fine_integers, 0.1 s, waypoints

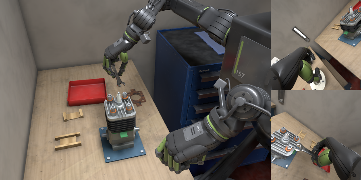R 426 -318 231, 2 -1 -100, 98 -19 2, 9, tips 15 34 124, 24 58 125, 6 59 125, -10 43 56, -22 42 51. L 424 137 234, 0 0 -100, -92 39 0, 18, tips 17 -23 106, 17 -70 108, 6 -44 74, -10 -40 66, -21 -39 60. Base. Camera 659 437 706, -31 -76 -57, -92 38 0
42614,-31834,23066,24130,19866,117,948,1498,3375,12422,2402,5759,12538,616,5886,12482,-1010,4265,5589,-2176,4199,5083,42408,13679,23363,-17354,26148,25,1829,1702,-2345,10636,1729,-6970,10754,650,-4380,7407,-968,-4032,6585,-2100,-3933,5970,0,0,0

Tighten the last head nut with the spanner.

42614,-31834,20666,24118,19899,-25,0,1561,4291,12145,2292,5215,12353,623,5367,12271,-1066,4219,5638,-2096,4119,5140,42396,13636,23308,-17267,26220,33,1848,1716,-2294,10646,1727,-6975,10750,651,-4390,7264,-973,-4039,6583,-2075,-3931,5968,3,-11,-1
